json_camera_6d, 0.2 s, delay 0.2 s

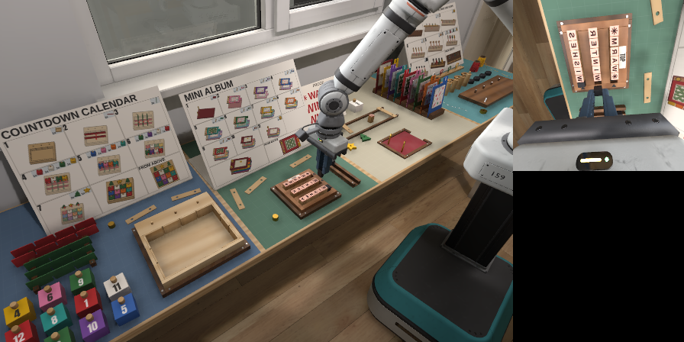R 194 -11 923, 3 76 65, -55 -53 64, 14. Base. Camera 1416, -3 -76 -65
{"arm": {"position": [0.194, -0.011, 0.923], "rotation": [-0.833, 0.378, -0.405, -0.553, -0.532, 0.641], "gripper": 0.014}, "base": [0.000, 0.000, 0.000]}

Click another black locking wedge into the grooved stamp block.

{"arm": {"position": [0.191, -0.007, 0.924], "rotation": [-0.833, 0.374, -0.408, -0.553, -0.533, 0.640], "gripper": 0.006}, "base": [0.000, 0.000, 0.000]}
